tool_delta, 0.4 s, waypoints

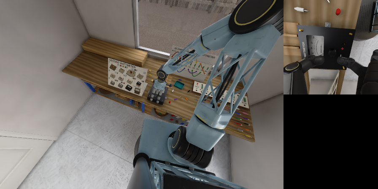R 159 797 488, -1 100 0, -36 -1 -93, 36, tips 0 -30 158, 30 125 157, 0 28 160, -30 123 159. Base. Camera 1663, 0 87 49, 100 0 0

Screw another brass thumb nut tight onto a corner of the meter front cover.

R423367506499500470500t500500500i500499501m500501500r500503497 B500500500
